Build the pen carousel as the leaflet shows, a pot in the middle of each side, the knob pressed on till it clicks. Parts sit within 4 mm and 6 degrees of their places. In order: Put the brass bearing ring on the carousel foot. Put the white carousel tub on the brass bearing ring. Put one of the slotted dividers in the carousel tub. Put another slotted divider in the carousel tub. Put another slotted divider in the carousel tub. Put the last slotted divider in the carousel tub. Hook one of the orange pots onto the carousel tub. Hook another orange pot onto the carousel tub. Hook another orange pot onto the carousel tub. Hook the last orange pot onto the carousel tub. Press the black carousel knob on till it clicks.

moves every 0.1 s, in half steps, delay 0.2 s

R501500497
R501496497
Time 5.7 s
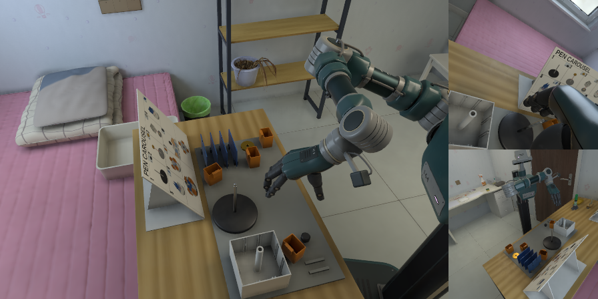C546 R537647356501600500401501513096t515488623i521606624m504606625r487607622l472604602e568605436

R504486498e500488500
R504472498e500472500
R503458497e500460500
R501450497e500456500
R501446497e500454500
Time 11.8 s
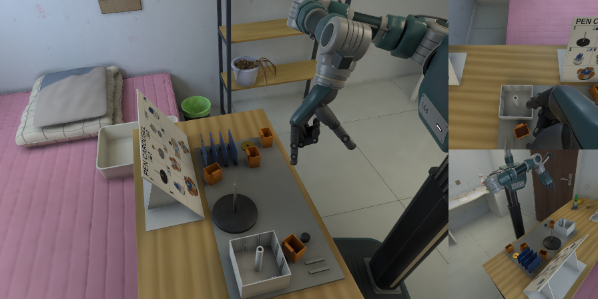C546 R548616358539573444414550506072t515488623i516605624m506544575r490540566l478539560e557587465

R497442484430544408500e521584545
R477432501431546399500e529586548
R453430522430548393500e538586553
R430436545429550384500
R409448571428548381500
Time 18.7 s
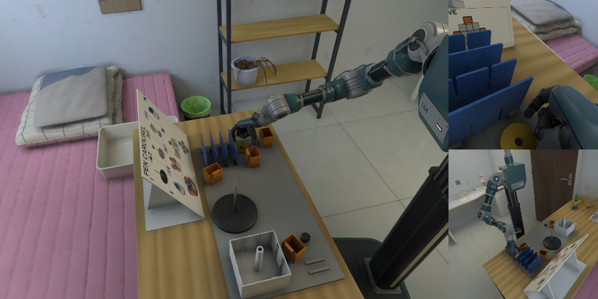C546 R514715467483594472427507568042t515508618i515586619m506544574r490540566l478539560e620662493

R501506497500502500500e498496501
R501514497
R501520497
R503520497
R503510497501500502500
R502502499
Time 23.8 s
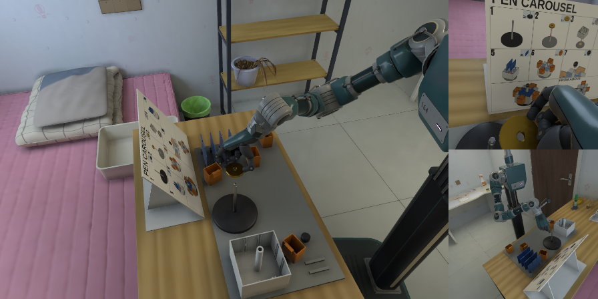C546 R505677397501594466407513533031t516516609i516578608m506545563r489542556l478542551e584659464

R502522490500498500500
hold
hold
hold
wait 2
R504500498
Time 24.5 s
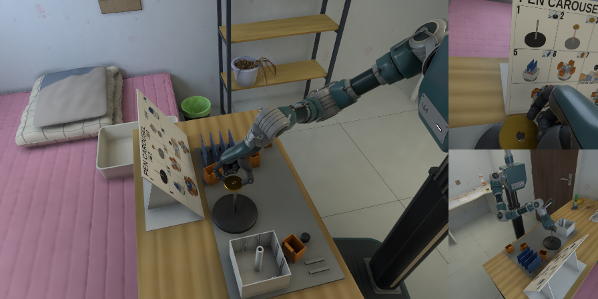C546 R504680390503594466405514529031t516516609i516578608m506545563r489542556l478542551e581659458

hold
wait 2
R506498504490478507500
R508496509479460513500
R509496511485468511500
R506498504493488505500
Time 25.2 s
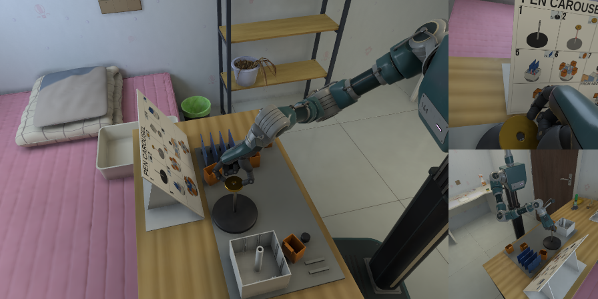C546 R505681390504593463404513523031t516516609i516578608m506545563r489542556l478542551e582660460

R503506497498498501500
R500514496
R501518497
R502518499
R503522501
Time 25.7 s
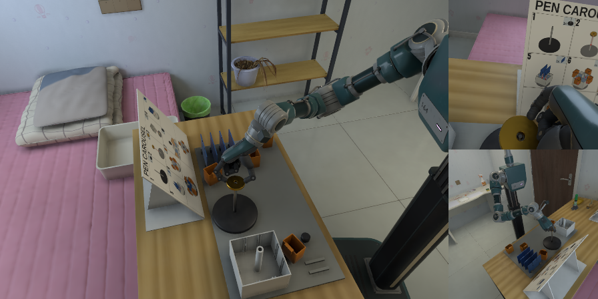C546 R506682391506590457401510509031t516516609i516578608m506545563r489542556l478542551e586661466

R502528499502500499500
R502544499506500499500
R503556497509500501500
R503564497
R502564499504498500500e508508494
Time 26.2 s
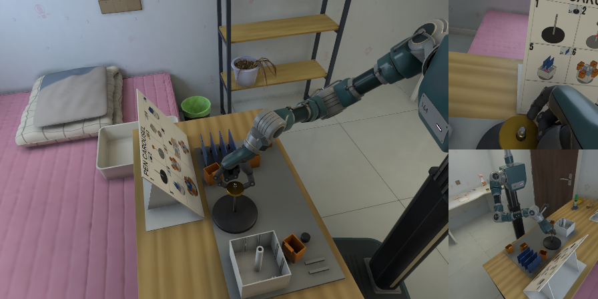C546 R506690391506591459401510509031t516516609i516578608m506545563r489542556l478542551e588663465

R502564499e507506495
R502564499
R502564499500502500500
R502558499
R502544499
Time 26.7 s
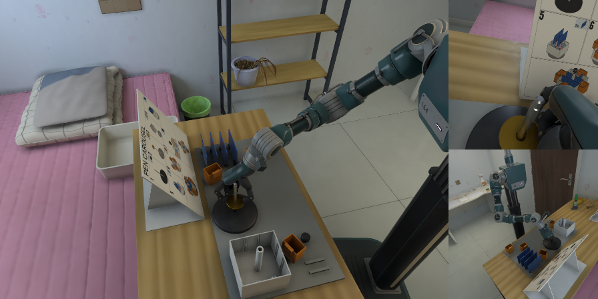C546 R506708392507592462401510508031t516516609i516578608m506545563r489542556l478542551e591665463

R502526499t501521492i503482494r500501500
R502510499
hold
hold
hold
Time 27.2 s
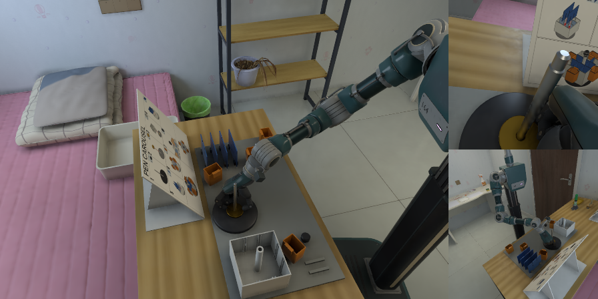C546 R506717392506592462401510509031t516516609i516578609m506545563r490543556l478542551e593667461

R501498497t500511497i501490497
R501496497t499500500i500499500
R501490497t500499502i500501502
R502484499t499499503i500502503
R504484498t501498505i500503505
R504480498t500496508i500503508m500499504r500498503l501498502
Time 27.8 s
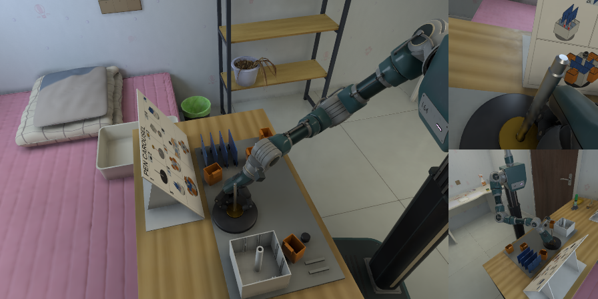C546 R506716392506592462401510509032t516515610i516579610m506545563r490543556l478542551e593667461

R501462497t500496505i500504507m500499506r500499503l500499503
R502440499t499495504i499504505m500500507r500498507l501498505
R504412498t499496501m500500506r500500504l500499503e477480516
R504392498m500500505l500500502
R502382499i500501500m500499504r500500502l500500502
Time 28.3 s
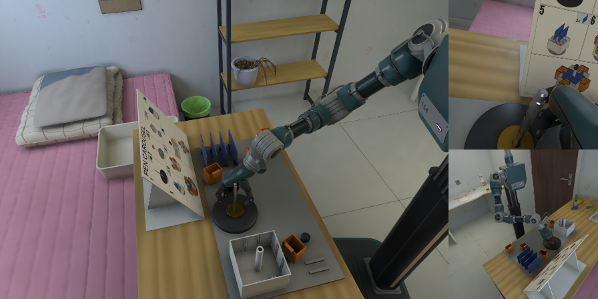C546 R506703392506592462401510509041t516509618i515585619m506544570r490541562l478540556e591665463

R503388497
R503412497m500500501r500500502
R503438497r500500502l501500502
R504468498
hold
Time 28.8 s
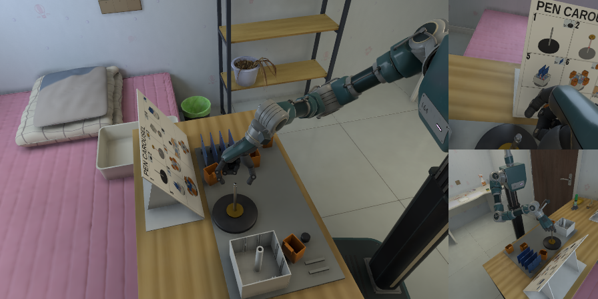C546 R506678392506592462401510509042t515508618i515586619m506543574r490541564l478540558e583659465

Rr500499501l500499501
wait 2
Rt500498502i501503502m500500505
Rt501493504i503509505m499502521
Rt500486505i505512505m499523542
Rt499484504i507515503m500555545
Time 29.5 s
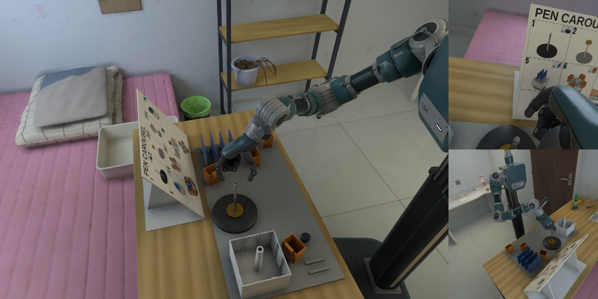C546 R506677392506592462401510509047t515505620i516590622m506543581r490540566l478539560e583659465

Ri506509501m501554530
Rt501494500i504505500m501537511
Rt500497500i502501500m501518500
hold
hold
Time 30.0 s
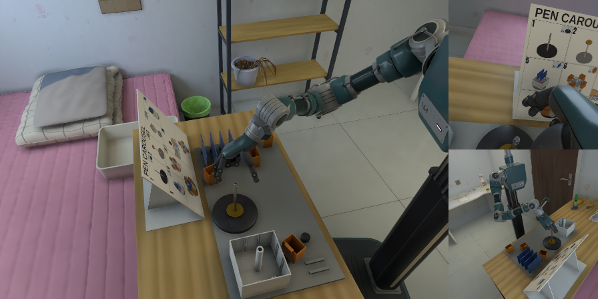C546 R506677392506592462401510509096t515489623i524604625m506599627r490540566l478539560e583659465

R503486488503492501500t500506502i500494501m500496500
R509476470507482501500t500512502i500488501m500489500
R516486436512464503500t500515502i500486501m500489500
R526506407518444507500t500510500i500489500m500489500
R531514389523432512500t500508499i500489500m500489500
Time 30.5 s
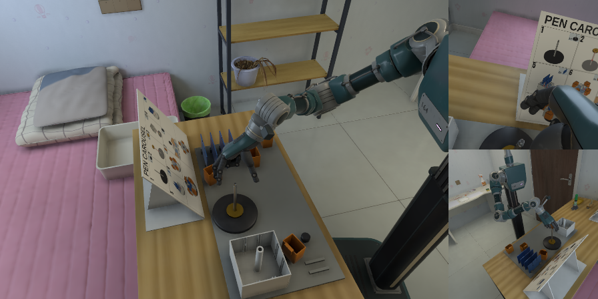C546 R507674388509594466400510500086t515496625i524596626m506598626r490540566l478539560e581657464

R533516384523428514500t500508500i500490500m500488500
R535516383520428517500t500511500i500489500m500488500
R538518384517428519500t500511500i500489500m500488500
R537518389513430521500t500509500i500495500m500494500
R535520398511436521500t500507500i500495500m500494500e481476441
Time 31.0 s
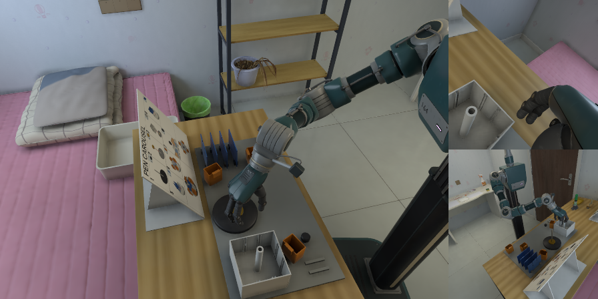C546 R515678360511599492419504442054t515511625i524579626m506581626r490540566l478539560e572651449

R524528433506458515500t501506499i499494499m500495499l501500499
R511534469501480506500t500500499i500498500m500497500l501500500
R504526494t500503499i500498499m500497499
R504510498498500501500t499500500i500502500m500501500
R503500501
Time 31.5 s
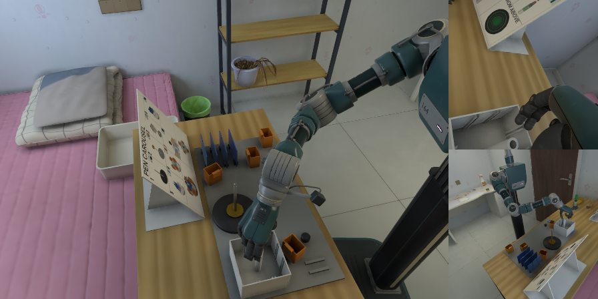C546 R520686343501600501448501415037t515520624i524572625m506572625r490540566l479539560e569648437

hold
hold
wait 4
R502500506503498501500t500505500i500496500m500495500
R501504508
R502516506i500495500m500495500
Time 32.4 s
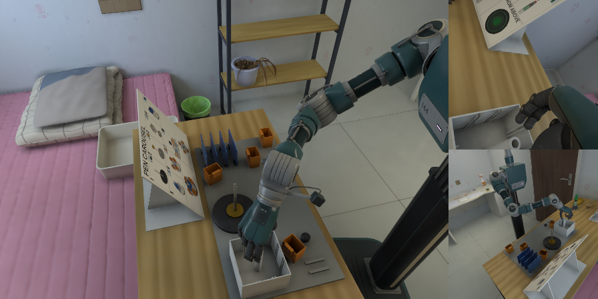C546 R520686343500600501447501415037t515521624i523573625m506573625r490540566l479539560e569648437

R503526503t500504500i500495500m500495500
R503528501t500503500m500495500
R500520500t500503500i500495500m500495500
R502512499t500504500i500495500m500495500
Ri500495500m500495500
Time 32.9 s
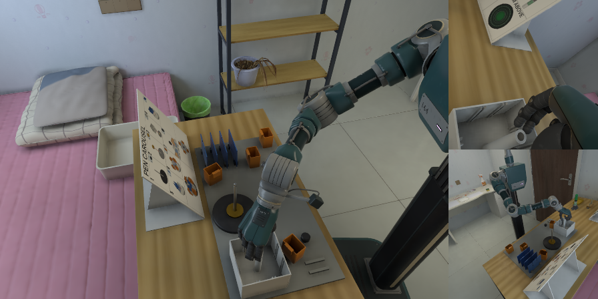C546 R520690344500600502448502415024t515527624i523566625m506565625r490540566l479539560e570650438

Rt500504500i500495500m500495500
Rt500504500i500495500m500495500
Rt500504500i500499500m500495500
Rt501500500i500498500m500499500
Rt501505498i499496498m500497498r500500499l500500499
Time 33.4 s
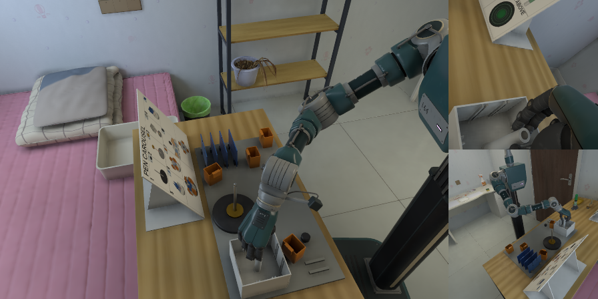C546 R520692344500600502448502415012t515532624i524560626m506558626r490540566l479539560e570650438

Rt501510497i499493498m500495497r500500497l500500497
Ri499494498l501500497
R502496499r500500497
R502484499t500510497r500500497l501501497
R500466500i499494498
R488444507t501511497m499495498r500500497
R475426517i499494498r500501497l500500498
